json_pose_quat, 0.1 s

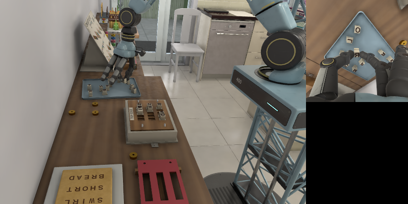R 583 -381 66, 9 8 -99, 76 63 12, 13, tips 0 -19 175, 30 114 166, 0 16 177, -30 111 168. Base. Camera 728 715 545, -23 -84 -48, -97 23 7
{"arm": {"position": [0.583, -0.381, 0.066], "rotation": [0.026, 0.424, 0.903, 0.057], "gripper": 0.013, "thumb": [0.000, -0.019, 0.175], "index": [0.030, 0.114, 0.166], "middle": [0.000, 0.016, 0.177], "ring": [-0.030, 0.111, 0.168]}, "base": [0.000, 0.000, 0.000]}

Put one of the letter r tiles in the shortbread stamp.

{"arm": {"position": [0.576, -0.346, 0.101], "rotation": [0.033, 0.532, 0.845, 0.053], "gripper": 0.000, "thumb": [0.000, -0.017, 0.174], "index": [0.030, 0.113, 0.166], "middle": [0.000, 0.013, 0.176], "ring": [-0.030, 0.115, 0.166]}}
